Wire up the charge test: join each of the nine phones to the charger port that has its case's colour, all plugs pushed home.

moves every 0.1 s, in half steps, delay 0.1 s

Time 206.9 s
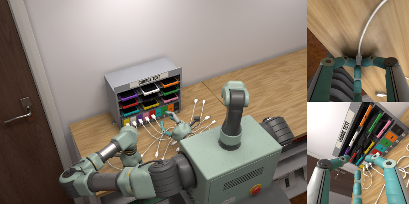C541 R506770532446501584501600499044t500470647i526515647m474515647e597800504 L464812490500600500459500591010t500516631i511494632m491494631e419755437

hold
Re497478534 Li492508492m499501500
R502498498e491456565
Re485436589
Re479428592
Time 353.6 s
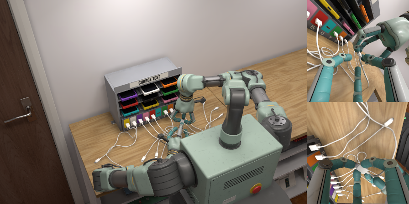C541 R525788547493600503477502403017t500484632i515508633m485506633e599733549 L521789534526500597513401497032t500524647i521488647m479488647e441775455

L509494536486508502500t500495500i495503500m505503500
L510496530t500495500i495503500m505503500
L507498521t500495500i495503500m505503500
L506498513t500495500i495503500m506503500
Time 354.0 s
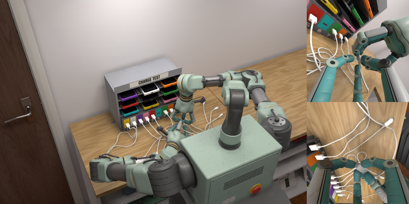C541 R524789547493600503477502403017t500484632i515508633m485506633e599734549 L522788539531509595514401505019t500517647i515491647m485491647e439769461

Lt500499500i495503500m506503500
Li495503499m506504499
Lt500491496i491506495m509506494
L502498500t500476486i475515480m525516479
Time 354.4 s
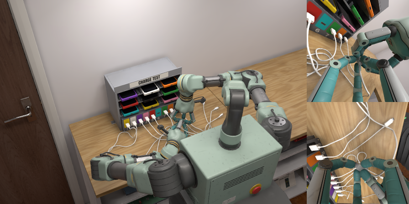C541 R525789547493600503477502403017t500484632i515508633m485506633e599734549 L523788541531510595514401506010t500516647i511494647m491494648e440768462

Rt500500499i491498494m510500495 Lt500469480i469519472m530519472
Rt500499500i493499496m507500497 Lm525518477
Rm508500497 L500498498i473520475m524519477
Rt500501499i494498497m506498497 Li471519473m528519473
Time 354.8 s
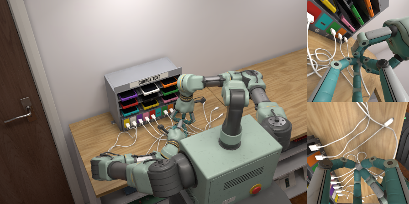C541 R525789547493600503477502403017t500484632i516508633m485507633e599734549 L523788542531510595514401506003t500513646i506494645m496494644e440769463

Rt500502498i494497496m507498496 Lt500471481i471519472m528519472
Rt500503498i493497495m508497495 Lt500470479i470520470m529520470
Lt500469479i469520469m530520469
Lt500469478i469521468m530521468
Ri493498496m507497496 Lt500468477i468521466m531521466
R502492500t500501499i497499498m503499498 Lm532522466
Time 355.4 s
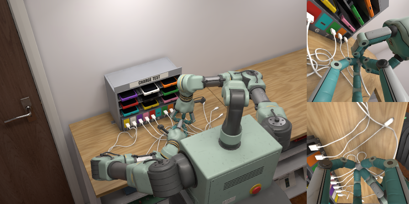C541 R524789547493600503477502403017t500484632i516508633m486506633e599734549 L523788542531510595514401506003t500513646i506494645m496494644e440768463

R504484503t500499500i501500500m499500500 Lt500467476i467522464m532522465
R515474510t500498500i502501500m498501500 L498498500498496500500t500466474i466523462m533523462
R529464520t500496500i503502500m497502500 L491502505496488499500t500464473i465524459m535524459
R546470533t500495500i504503500m496503500 L482506512492474497500
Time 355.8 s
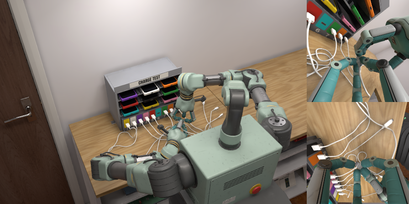C541 R525786548493600503477502403019t500483632i517508633m484507633e599733549 L522788542530510595514401506003t500512646i506494644m496494644e440769463

R554482546498500498500t500490501i508505500m491506500 L473512520489460494500t500465473
R544506559497500493500t500487503i510507500m489508500 L464518527487448492500
R523528564495500489500t500489502 L457520532489440492500
R504538557495500489500t500494500m495504499 L453524534495436493500
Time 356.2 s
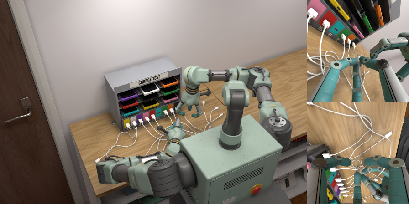C541 R533785557495600502477501403044t500470634i526515633m474514633e605731549 L517791546506516599508401515003t500512646i506494644m496494644e448777462

R491536545495500489500 L449526533501434492500
R490524527 L449528535507436493500
R494512513 L450528539511440493500e594550507
R497504504 L455526544511452495500
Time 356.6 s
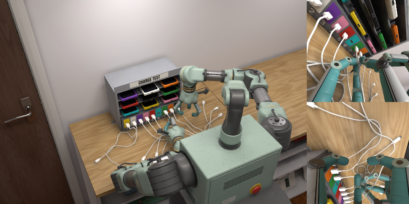C541 R532790563500600500477499403048t500468633i528516633m472516632e602733549 L509795552477515596499401516003t500512646i506494644m496494644e459786462

L460524551508466497500
L469520548506480499500
L476516541
L484508526
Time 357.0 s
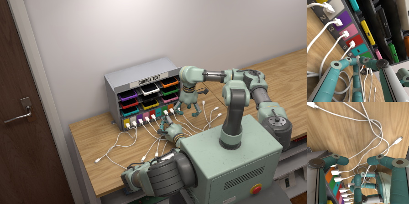C541 R532791563500600500477500403049t500468633i528516633m472516632e601734549 L502800560459511590495401510003t500512646i506494644m496494644e470790465

hold
hold
hold
hold
L495498507497502504500
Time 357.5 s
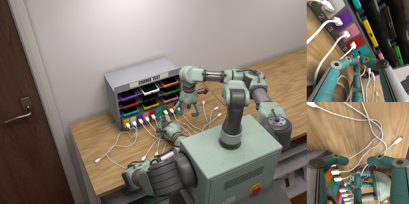C541 R532791563500600500477500403049t500468633i528516633m472516632e601734549 L501800562458511590495401510003t500512646i506494644m496494644e470789466

L490498517497502508500
L487498522
L489498523
L491496521
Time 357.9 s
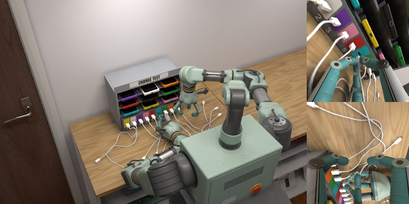C541 R532791563500600500477500403049t500468633i528516633m472516632e601734549 L500800564459511590498401511003t500512646i506494644m496494644e469788467

L492496517
L490496517
L487498518
L485498522
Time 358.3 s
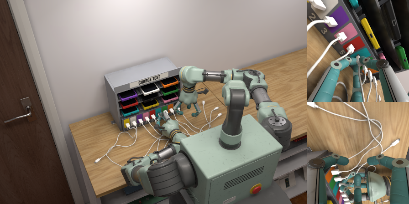C541 R532791563500600500477500403049t500468633i528516633m472516632e601734549 L498800567459511591499401511003t500512645i506494644m496494644e469786469

L482498528
L479498533
L477498537
L477498533
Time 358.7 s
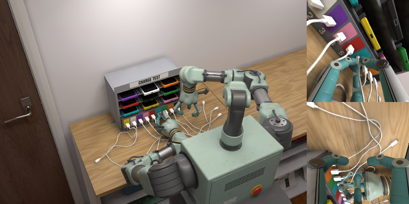C541 R532790562500600500477500403049t500468633i528516633m472516632e601734549 L498800569459511591499401511003t500511645i506493644m496493644e469785470

hold
L485498522502498502500t500467475m534525460
L490500515505498505500
L493500507
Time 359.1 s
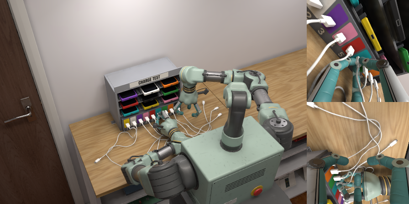C541 R532790562500600500477500403049t500468633i528516633m472516632e600734548 L497800569459511591499401511003t500510644i506492644m497492644e469785471

L495500503506500503500
L495498503
hold
hold
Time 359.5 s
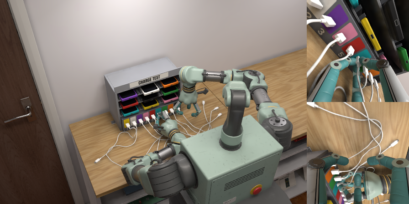C541 R532791563500600500477500403049t500468633i528516633m472516632e600734549 L497800569459507591500400508003t500511644i506493644m497493644e469786470

L495498505
hold
hold
R512500504500504500500 L495498503t500472480i469522467m529521468
R527502510500510500500 L498496500t500501498i495507493m504506494
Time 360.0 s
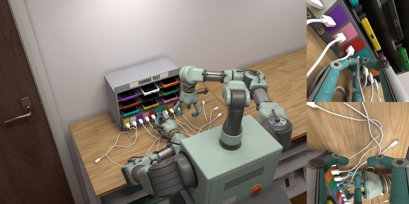C541 R532791563500600500477500403049t500468633i528516633m472516632e601734549 L497800569459507591500400508003t500511644i506493644m497493644e469786470

R558508520500522500500 L504494486t500537504i534484504m465484505e498498502
R585514530500532500500 L510488471t500545503i548476502m452476503
R609518540500540500500 L522478449492500497500t500550500i554472500m444472500
R623520544500544500500 L530474430483498492500t500526498i544477493m455477493
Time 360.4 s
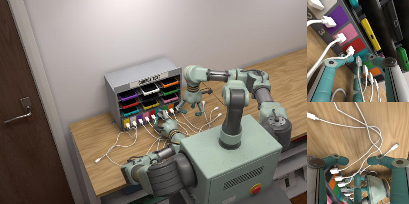C541 R539792566500600500468500405049t500468633i528516633m472516632e607734548 L498800568459507591500400508051t500538648i526484648m475483648e469786470

R629520545500548500500 L536466416470498482500t500510499i530484491m480490496
R631520547500548500500 L537462410461498476500i519490492m498499499
R625520546500546500500 L538456406463502477500t500499500i508495496m507504502
R617520543500542498500 L536454402474506484500i501500499m508504502
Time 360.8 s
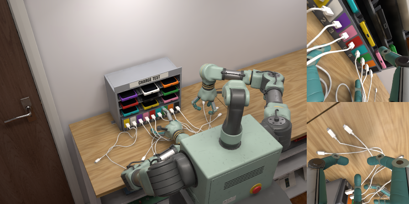C541 R558796574499600500446499416049t500468633i528516633m472516632e623735545 L503796557459522589493402521128t500564647i570460641m437464644e470790464

R594514534500536498500 L533452398499510496500i495503502m505503502
R569508524500526498500 L526450393523514505500i490505504m504502501e475520452
R539504512 L519450394540516514500i488507505m502501501e450508452
L516452399548516517500i488507505e441498459
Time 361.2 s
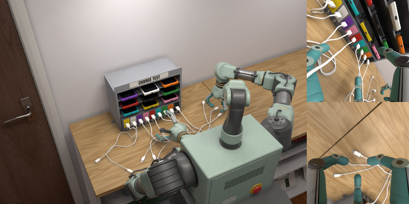C541 R575799580500600499430499429049t500468633i528516633m472516632e634735541 L509790542465530589489405528120t500563646i568461642m445468647e472796457

R504498501502502500500 L514460419542514514500i489506504
L511470439533512511500i491505503
R500496498 L507480465m499500500
Li496502501
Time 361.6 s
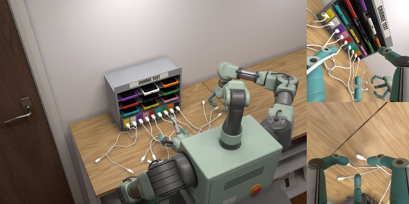C541 R577799581500600500427500431049t500468633i528516633m472516632e635736541 L511782528471506596498400506110t500563646i554469647m446469647e464796451

L501494492
L501498496502500500500i499500500
L499498496i501500499
hold
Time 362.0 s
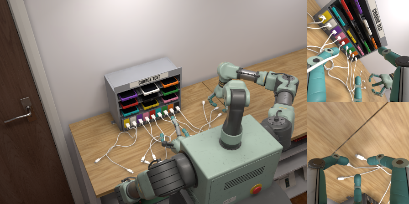C541 R577799581500600500427500431049t500468633i528516633m472516632e635736541 L512781526473502596500400502107t500563646i551470648m445469647e462795450

Li502499499
Li502499499
Li502499499
Li502499500
L498498498
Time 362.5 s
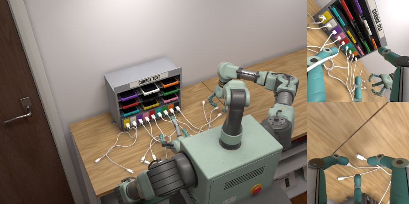C541 R577799581500600500428500431049t500468633i528516633m472516632e635736541 L511781526472501596500400501109t500563646i554469646m445469647e462795450

hold
Li501500500
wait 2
Le496492512
Le490480527
Li499500500e484468540
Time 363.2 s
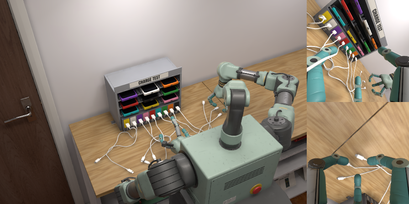C541 R577799581500600500428500431049t500468633i528516633m472516632e635736541 L511781526472501596500400501110t500563646i555468647m445469647e462795451

Le483462548
L504500499498500500500
L514502500496500499500e510486532
L536508505492498499500e535504523
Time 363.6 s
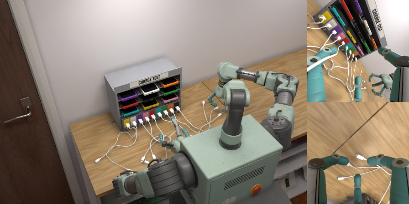C541 R577799581500600500428500431049t500468633i528516633m472516632e635736541 L511782527473501596500400501110t500563646i555468647m445469647e460790457

L557512508486500496500e561516523
L575518513482500495500i500501500e580524522
L585522514481500493500e592526521
L589524517479500493500
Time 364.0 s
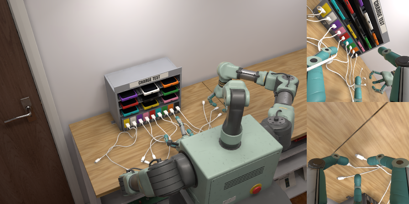C541 R577799581500600500428500431049t500468633i528516633m472516632e635736541 L519784528472507596498400507110t500563646i555468647m445469647e467792460

L591524517479500493500i499500500
L591522517477500493500
L591524517477500493500
L591522517479500495500
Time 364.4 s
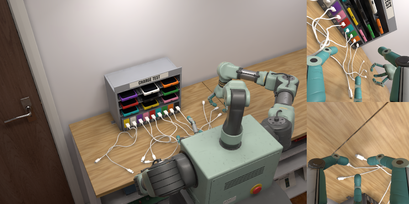C541 R577799581500600500428500431049t500468633i528516633m472516632e635736541 L533788531473519594495402519110t500563646i555469647m445469647e483796463

L587522516480500495500
L573518512482500495500
L555514508487500494500
L534508505
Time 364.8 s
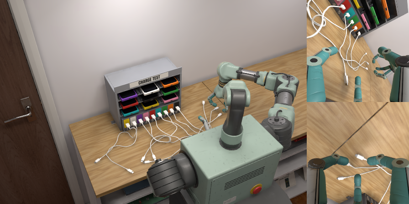C541 R577799581500600500428500431049t500468633i528516633m472516632e635736541 L548793534473532591492405531110t500563646i554469647m445469647e501797464

L518502501496502497500
hold
hold
hold
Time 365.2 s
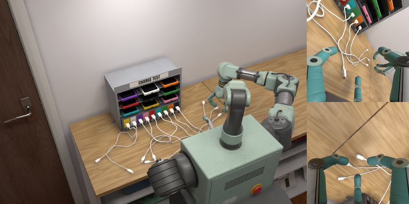C541 R577799581500600500428500431049t500468633i528516633m472516632e635736541 L551794535474534590490406533110t500563646i554469647m445469647e503797464

L494488497506500503500t500494500i495503500m504502500
L487478494514500504500t500488500i489506500m510505500
L471456492527500508500i489506500e461486519
L457440490539500512500t500492500i489506500m510505500
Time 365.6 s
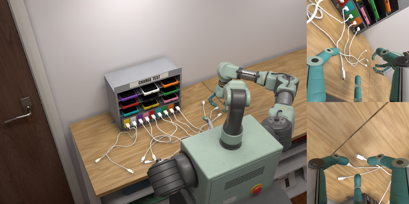C541 R577799581500600500428500431049t500468633i528516633m472516632e635736541 L550792535474531591492405530096t500555647i548472647m451472647e502797465

L436430493545500512500t500496500i490506500m510506500
L420434495543500512500t500497500i490506500m510506500
L399448500533500509500t500495500i490506500m510506500
L383466501t500489500i490506500m511506500
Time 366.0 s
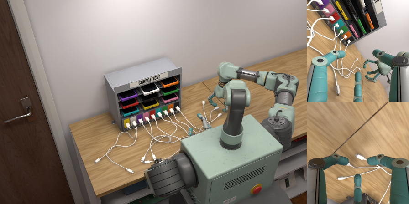C541 R577799581500600500428500431049t500468633i528516633m472516632e635736541 L541782534472508596498400508074t500549646i536479647m462478647e492794468

L374480504510500503500t500488500i491505500m511506500
L376486504t500488500i496503500m505503500e376462490
L398492504i499501500e398464489
L425494503t500490498i487508496m514508495e426470491
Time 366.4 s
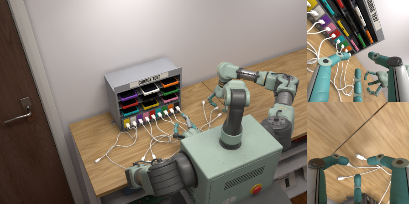C541 R577799581500600500428500431049t500468633i528516633m472516632e635736541 L522778535473502596500400502051t500535647i528484647m472484647e472789467

L455496502t500497500i498501500m502502500e456480494
Lt500492498i490506497m511507496e478490497
Lt500500501i505497502m495497502
hold
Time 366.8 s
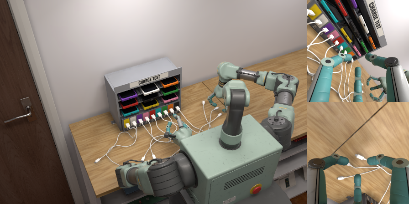C541 R577799581500600500428500431049t500468633i528516633m472516632e635736541 L514778536472502596500400502034t500528645i521488645m480488645e463786465

hold
R498520498500496500500t500504500i496498500m504498500
R498544498500490500500t500505500
R498560498498488498500t500504500m504498500
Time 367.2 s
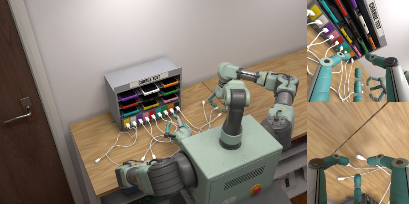C541 R577801581500600500428500430045t500470633i527515633m474515632e635736541 L514778536472502596500400502043t500529646i526485647m474485647e462786465

R498560498500490498500t500504500i495497500m504498500
R498548498500494498500t500506500i495497500m504498500
R499536496500496500500i495497500m504498500
R499522496i495497500m504498500
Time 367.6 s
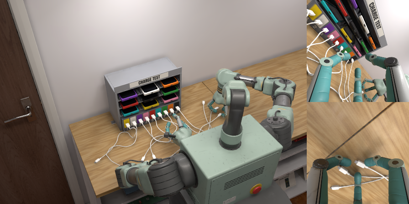C541 R577810581500600500432500427034t500476633i521512633m478512632e634741540 L514778536472502596500400502044t500529646i526485647m474485647e462786465

R499514496t500503500i495497500m504498500
Ri495497500m504498500
Rt500503500i495497500m504498500
Rt500503500i495497500m504498500
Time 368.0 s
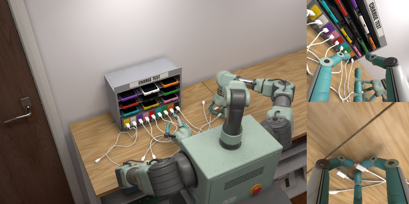C541 R577813581500600499432500426024t500479633i516509633m483510632e633743540 L514778536472502596500400502044t500529646i526485647m474485647e463786465

Rt500504500i495498500m504498500
Rt500504500i495498500m504498500
Rt500499500i499500500m500499500
Rt500501499i497498498m503498498
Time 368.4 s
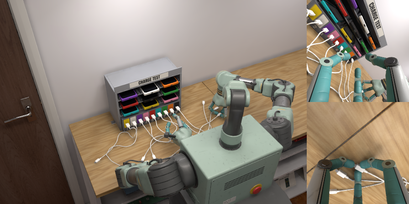C541 R577812581500600499432500426016t500483633i512507633m486508633e633743540 L514778536472502596500400502044t500529646i526485647m474485647e463786465

Rt500503497i494496495m506496495
Rt500506496i492495494m508496494
hold
Ri493497496m507498497
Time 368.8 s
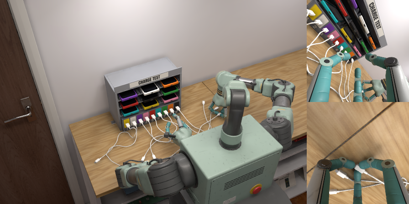C541 R577813581500600499432500426013t500484631i511505631m487507631e633743540 L514778536472502596500400502044t500529646i526485647m474485647e463786465

Rt500504498
R500496498
R500488498
R498476498
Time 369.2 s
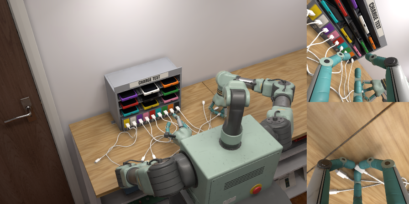C541 R577813581500600499432500426013t500484631i511505631m487507631e633743540 L514778536472502596500400502044t500529646i526485647m474485647e463786465

R493456495500498500500
R483438490502492500500
R462430480502482500500
R440434469500470500500i492498495m507498496
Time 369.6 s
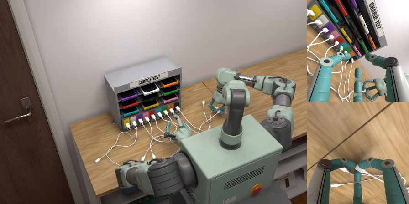C541 R576807580500600500434500425012t500485630i511504631m487507631e633741541 L514778536472502596500400502044t500529646i526485647m474485647e463786465

R411444459500458500500t500501500i492500496
R390454450498446500500i493499496m507497496
R377462444498440500500
R373464441500438500500
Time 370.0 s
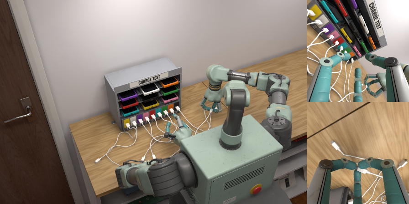C541 R562798574500600499453500412010t500487630i511503631m487506631e627737544 L514778536472502596500400502044t500529646i526485647m474485647e463786465

R371464439500438500500t500500499m507498496
R371464439500438500500 L501498496
R372464437500438500500 L506506499
R373466439500438500500e382498507 L514516502
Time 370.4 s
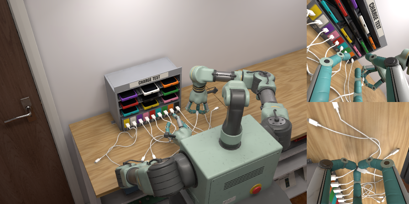C541 R542793565500600499485499401010t500487629i511503631m487506631e612735548 L514778536472502596500400502044t500529646i526485647m474485647e463786465

R379466442500440500500e385498502 L525530510
R389470446500444500500 L533540513
R409474457500456502500 L533540513
R434480466500468502500 L529534510
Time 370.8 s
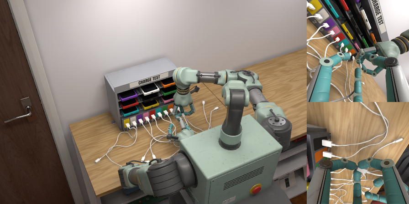C541 R523789557501600499517499402010t500487629i511503631m487506631e594734548 L518783538472501596500400502044t500529646i526485647m474485647e466787466

R462486480 L520522505
hold
hold
R498496498500498500500
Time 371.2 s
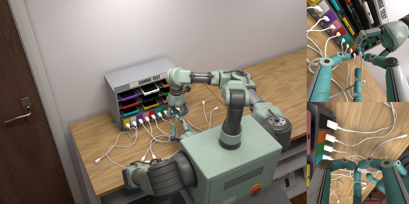C541 R517787554500600499528499404010t500487629i511503631m487506631e586734548 L521787539472501596500400502044t500529646i526485647m474485647e469789466

hold
hold
hold
L501490510498488500500t500496500i496502500m504503500
L501484520496476499500t500495500i495503500m505503500
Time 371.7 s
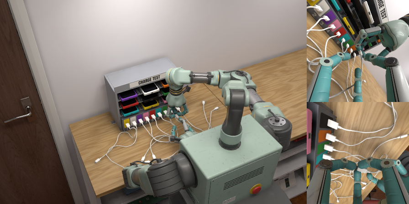C541 R517787554500600499528499404010t500487629i511503631m487506631e586734548 L521787539472502596500400502044t500529646i526485647m474485647e469789466

L502482531494472499500
L499484532494474499500t500495500i495503500m505503500
L496488528494482499500t500495500i495503500m505503500
L493492521t500495500i495503500m505503500
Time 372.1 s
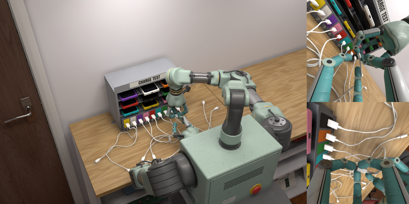C541 R517787554500600499528499404010t500487629i511502631m487506631e586734548 L521785543461504592499400504033t500524646i521488647m479488647e478791468

L492496511t500495500i495503500m505503500
R499498496 L495498505t500495500i495503500m505503500
Lt500495500i495503499m505503499
Lt500495500i495503499m505503499
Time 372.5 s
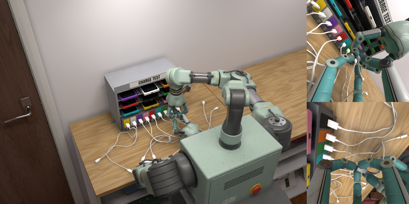C541 R517787554500600499528499404010t500487629i511502631m487506631e586734548 L520785546457506590499400506020t500518647i516491647m485491647e480791469

Lt500495500i495503500m505503500
L500496498t500495500i496502500
Lt500495500i496502500m504503500
Lt500499500i499500500m505503500
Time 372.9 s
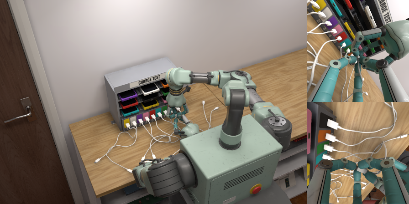C541 R517787554500600499528499404010t500487629i511502631m487506631e586734548 L520785546457506590499400506008t500512647i510494647m490494647e480790469

Lt500496498i495503497m505503497
Lt500493497i491505495m509505495
hold
Lt500493497i492505496m507505496
